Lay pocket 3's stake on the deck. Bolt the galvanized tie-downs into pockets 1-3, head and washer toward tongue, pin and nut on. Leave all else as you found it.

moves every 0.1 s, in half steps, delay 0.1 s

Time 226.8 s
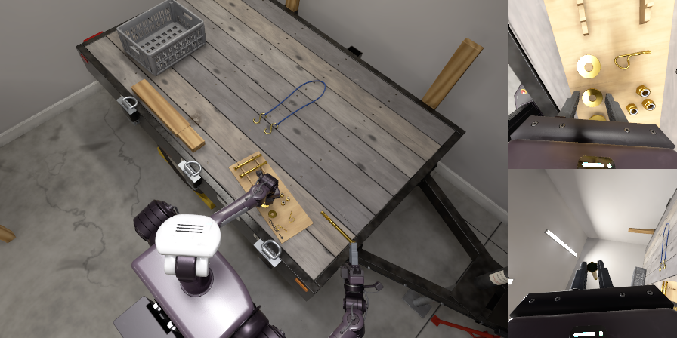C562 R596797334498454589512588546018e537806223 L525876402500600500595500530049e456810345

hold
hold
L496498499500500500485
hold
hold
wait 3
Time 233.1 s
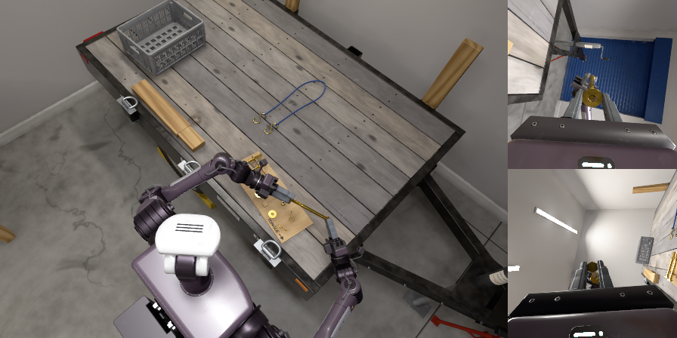C562 R577803358469454583497588547018e551803241 L545795373589523461521403492037e417800371

L529506485500500500507
L541508478
L546512476
L540510478
L527506484
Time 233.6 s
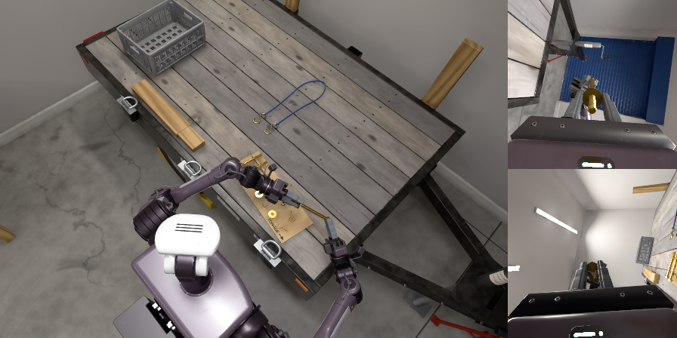C562 R577803358469454583497588547018e551803241 L554798368589523461521403492036e425802371

hold
L499498496
hold
L498498499
hold
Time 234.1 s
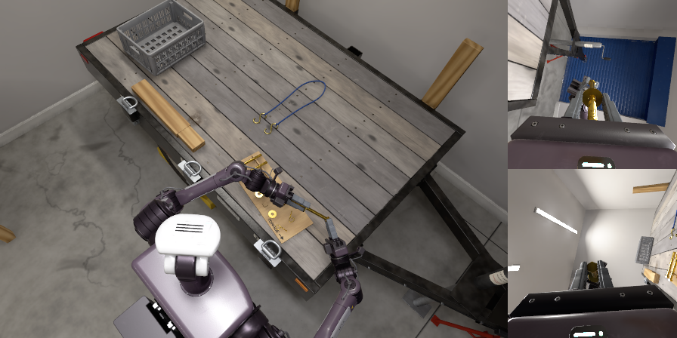C562 R577803358469454583497588547018e551803241 L558798366589523461521403491036e428803370

hold
hold
L496498499500500500514
hold
hold
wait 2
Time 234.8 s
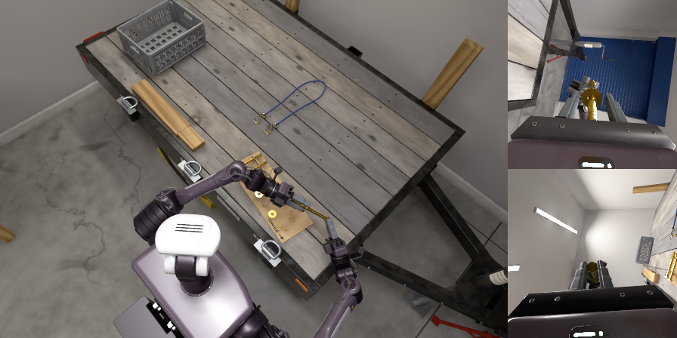C562 R577803358469454583497588547018e551803241 L558798366589523461521403492050e428803370

hold
L494498500
L483494505
L466490513
L446486521
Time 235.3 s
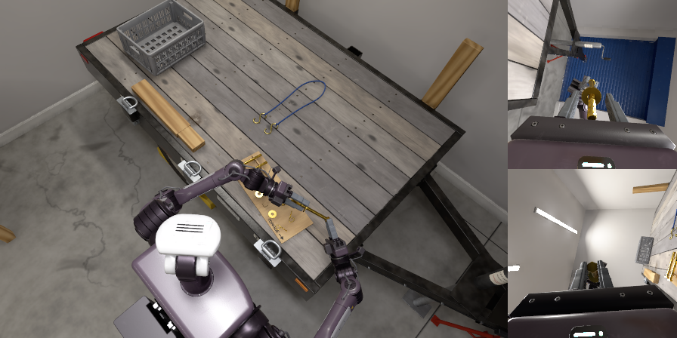C562 R577803358469454583497588547018e551803241 L556798367589523461521403492050e427803370

L434482526
L433482528
R502496494 L451490532500494500500
R508494488501504503500 L478500539497484501500
R520492473501510503500 L503508552494474500500
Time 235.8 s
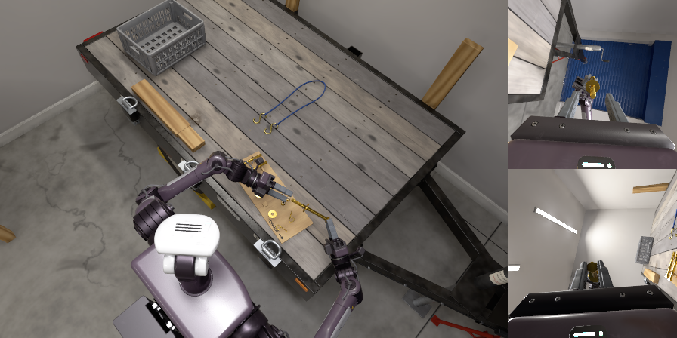C562 R578803357469454583497588547018e551803241 L541795376591523465522403493050e414799371

R530490457502516501500 L519516568491464501500
R540486440500522500500 L526524583490452503500
R552480425502528501500 L530532602487442506500
R552480425502528501500 L527536611483438507500
R546484435502524501500 L524542614478438507500
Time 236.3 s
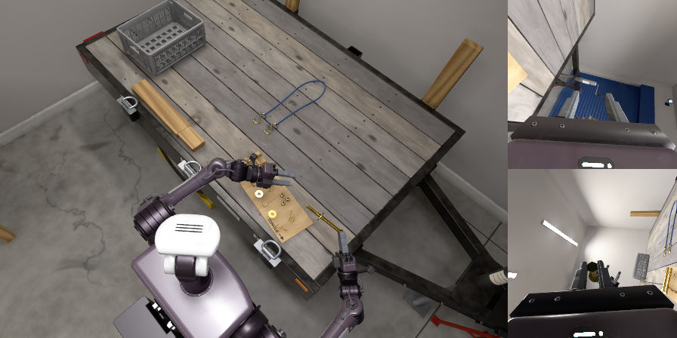C562 R589800342487454588506588547018e543806230 L547801400597525503524404513050e415804364

R535488453502518501500 L519548610476438509500
R523492470502512501500 L514554606473438510500
R510494482502506501500 L509558596471442511500e565510489
L504562586466444513500e568504498
L498564573463444515500e573498502
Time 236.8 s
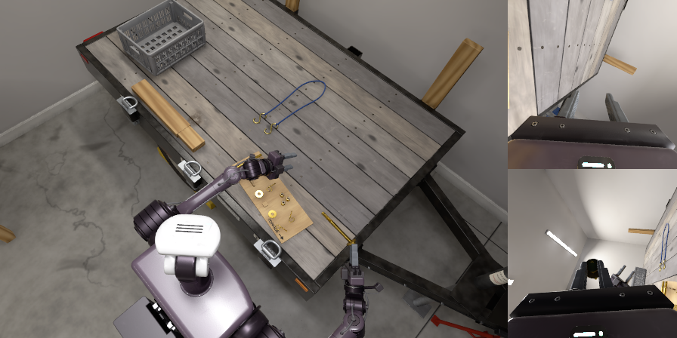C562 R597798333498454589512588546018e536806223 L551816429579540546515414549050e430810357

L494568561461446514500e572494506
L489570545461450514500e571488510
L483570532459450515500e569484514
L478568516456452516500e567480515
L472568501454454516500e561478513
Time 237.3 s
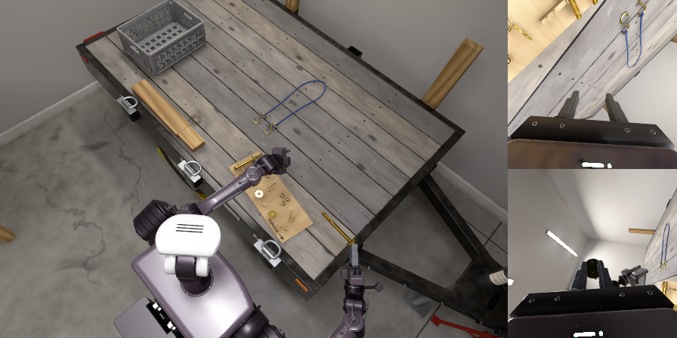C562 R596798333498454589512588546018e536806223 L549836443545570555493441580050e449808359

L467566484454458518500
L462564468452460517500
L458560451452460517500
L453556439451462519500
L456546438454468518500
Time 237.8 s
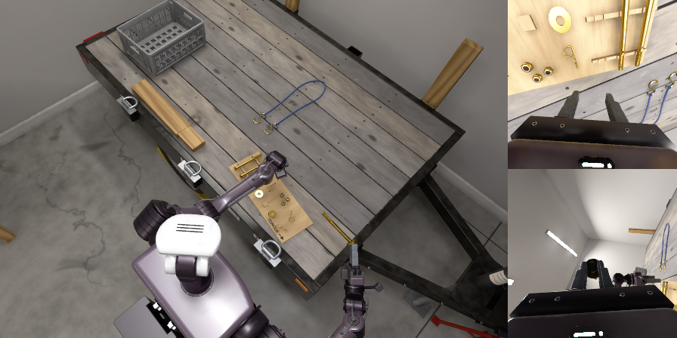C562 R596798333498454589512588546018e536806223 L539855434513595528464478591050e463803359

L461538442461474514500
L469526455471480509500
L479516469481488506500
L488508485490494505500
hold
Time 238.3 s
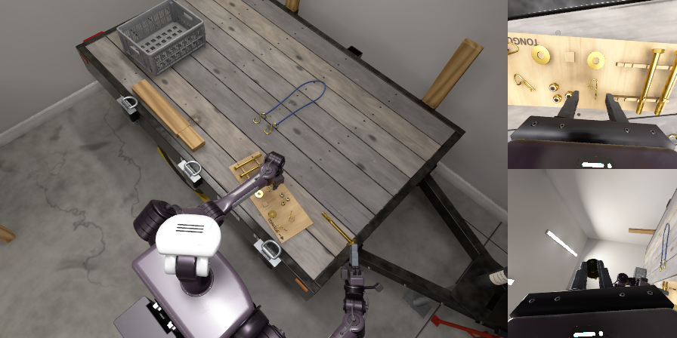C562 R596798333498454589512588546018e536806223 L531863422500600501448500585050e467802358

L498498499
hold
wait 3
R496496501 L494498500
hold
L496500501
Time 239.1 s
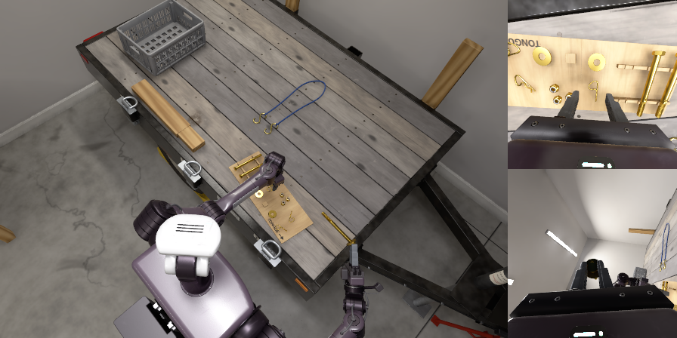C562 R596798333498454589512588546018e536806223 L531863422500600500448500585050e468801358

hold
L498498499
L498500499500500500482
L498508499
L496520499501498498500
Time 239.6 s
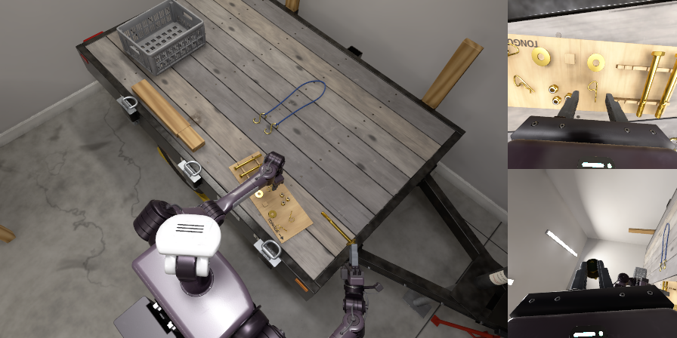C562 R596798333498454589512588546018e536806223 L531864422499600500448500585050e468801358

L496538499
L496550499501498498500
L496544499
L498532499500498500500
L498520499
